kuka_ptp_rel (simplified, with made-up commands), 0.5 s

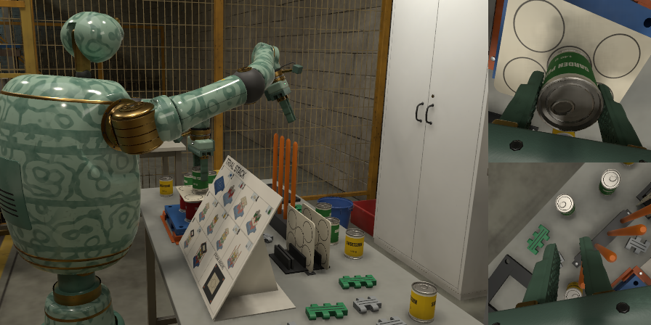R joints 112 16 -90 53 123 -134 -38, 635 -226 357, 21 -37 -91, -88 -48 -1, 22. L joints 89 7 -84 93 122 -117 104, 421 -35 171, 1 0 -100, 35 94 0, 52. Torso joints 359. Base. Camera -536 -1136 563, 70 67 -23, 69 -72 1

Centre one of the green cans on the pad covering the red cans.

R: PTP_REL {A1 0.01, A2 -0.07, A3 0.00, A4 -0.08, A5 0.00, A6 -0.02, A7 -0.01}
L: PTP_REL {A1 -1.04, A2 0.16, A3 -0.36, A4 -0.02, A5 -1.40, A6 0.63, A7 -0.60}
L: GRIP(66.1)
